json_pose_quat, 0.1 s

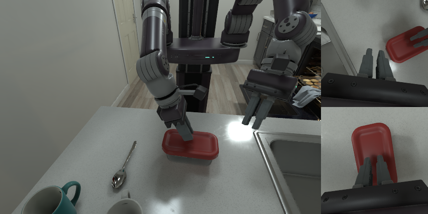R 622 -12 101, 0 40 -91, 100 -3 -1, 15. L 639 143 176, 45 -30 -84, -59 -81 -3, 13. Camera 978 -11 450, -80 -18 -58, -18 98 -5
{"right": {"position": [0.622, -0.012, 0.101], "rotation": [0.148, -0.701, -0.682, -0.145], "gripper": 0.015}, "left": {"position": [0.639, 0.143, 0.176], "rotation": [0.072, 0.911, -0.302, 0.272], "gripper": 0.013}}

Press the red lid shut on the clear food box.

{"right": {"position": [0.623, 0.002, 0.087], "rotation": [0.152, -0.699, -0.682, -0.150], "gripper": 0.013}}
